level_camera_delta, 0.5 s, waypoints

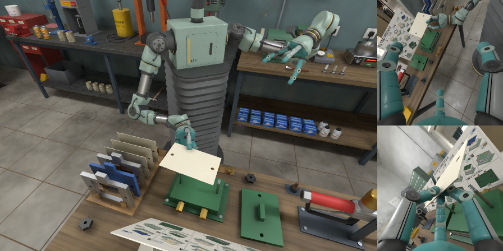R 2 560 504, 16 -24 -96, -13 96 -26, 0, tips 0 -9 146, 6 5 146, -6 5 146. L 379 344 762, -70 61 -38, -48 0 88, 142, tips 0 82 147, 71 -41 147, -71 -41 147. Base. Camera 747, 0 66 75, 100 0 0

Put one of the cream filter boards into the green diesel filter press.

R525513485515494484499t500510495i490493494m510493494 L500500500500500500500 B500500500
